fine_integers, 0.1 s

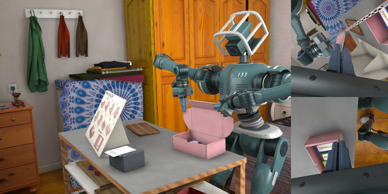R 341 -142 174, 1 9 -100, -100 -8 -1, 2. L 351 84 223, -20 -94 -28, 74 4 -67, 2. Base. Camera 1399 977 503, -58 -80 -16, -81 59 -5
34094,-14164,17446,-22539,20879,810,153,35114,8392,22331,10914,19895,-16318,185,0,0,0

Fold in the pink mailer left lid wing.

34127,-14160,17463,-22494,20926,807,0,35027,8365,22331,11016,19875,-16362,4185,-2,14,3
